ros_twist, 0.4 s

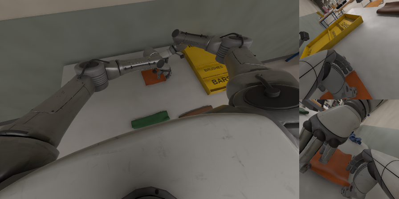R 666 -286 833, 2 22 -98, 9 97 22, 46, tips 14 20 134, 26 81 135, 7 82 135, -11 44 71. L 554 -277 832, 1 6 -100, 9 99 6, 46, tips 14 -20 134, 26 -82 135, 7 -82 135, -11 -43 71. Base. Camera 116 -23 1462, 41 -13 -90, -31 -95 0

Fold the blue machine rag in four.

right_twist: {linear: {x: -0.002, y: -0.015, z: 0.003}, angular: {x: -0.16, y: 0.00, z: 0.00}}
right_gripper: {position: 0.046}
right_thumb: {thumb_x: 0.000, thumb_y: 0.000, thumb_z: 0.000}
right_index: {index_x: 0.000, index_y: 0.000, index_z: 0.000}
right_middle: {middle_x: 0.000, middle_y: 0.000, middle_z: 0.000}
right_ring: {ring_x: 0.000, ring_y: 0.000, ring_z: 0.000}
left_twist: {linear: {x: -0.001, y: -0.017, z: 0.004}, angular: {x: -0.04, y: 0.02, z: 0.00}}
left_gripper: {position: 0.046}
left_thumb: {thumb_x: 0.000, thumb_y: 0.000, thumb_z: 0.000}
left_index: {index_x: 0.000, index_y: 0.000, index_z: 0.000}
left_middle: {middle_x: 0.000, middle_y: 0.000, middle_z: 0.000}
left_ring: {ring_x: 0.000, ring_y: 0.000, ring_z: 0.000}
cmd_vel: {linear: {x: 0.000, y: 0.000}, angular: {z: 0.000}}
